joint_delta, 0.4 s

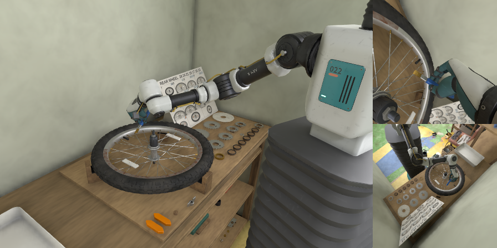R joints -3 55 89 10 -87 47, 317 -658 965, -43 -26 -86, 57 -82 -4, 8, tips 16 33 124, 24 56 126, 7 57 125, -10 43 56, -22 42 51. Torso joints 444. Base. Camera 706 316 1477, -48 -75 -45, -85 52 4

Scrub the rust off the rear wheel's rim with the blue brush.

R460485592479572432492t503524491i497487495m499489494r500500500l501499501 B500500500
